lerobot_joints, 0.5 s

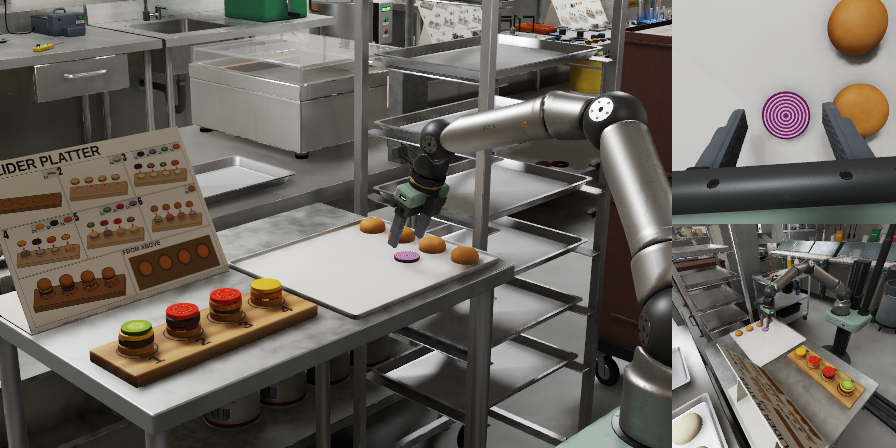R joints 43 51 49 74 139 -51 8, 713 -174 53, 35 0 -94, 1 -100 0, 66. Torso joints 459. Camera -555 1243 725, 68 -66 -32, -69 -72 0
{"j1.pos": 43.3, "j2.pos": 50.8, "j3.pos": 48.8, "j4.pos": 74.4, "j5.pos": 139.3, "j6.pos": -51.1, "j7.pos": 7.7, "grip.pos": 60, "t1.pos": 458.7}

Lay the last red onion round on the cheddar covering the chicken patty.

{"j1.pos": 42.9, "j2.pos": 52.6, "j3.pos": 47.2, "j4.pos": 76.4, "j5.pos": 137.5, "j6.pos": -47.5, "j7.pos": 9.2, "grip.pos": 60, "t1.pos": 458.6}
